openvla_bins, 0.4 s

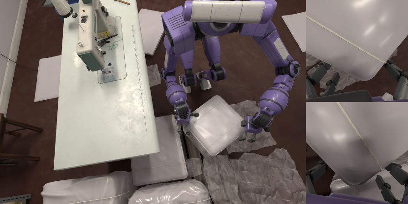R 236 160 1231, 26 49 83, -23 87 -44, 128. L 604 186 1152, 9 38 92, 19 -91 36, 128. Camera 1642, -14 -36 -92

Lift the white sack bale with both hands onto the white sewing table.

126 124 114 128 127 127 255 127 123 116 128 128 128 255
